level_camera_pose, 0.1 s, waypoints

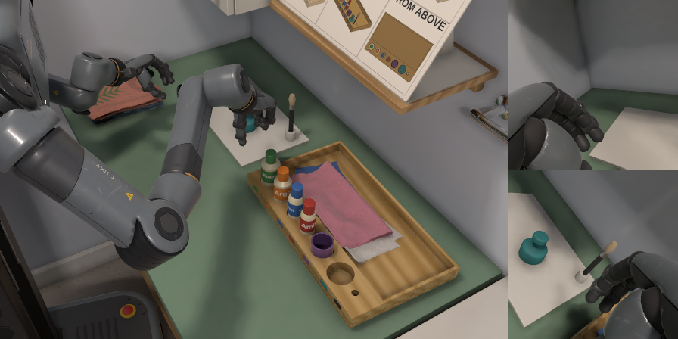R -11 835 1002, -2 100 1, 58 0 82, 54, tips 17 11 124, 27 81 125, 6 82 125, -13 40 67. L -233 855 1201, 53 84 11, -21 26 -94, 30, tips 17 -23 124, 26 -70 125, 6 -71 124, -13 -40 67. Camera 991, -1 69 72, 100 1 0
R497709501498600501558500582054t500500500i500500500m500500500r500500500 L442714550553584511479526406030t500500500i500500500m500500500r500500500

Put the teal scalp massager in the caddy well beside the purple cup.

R496710506499600502557499582054r500500499 L442714550553584511479526406031t500501500m500499500
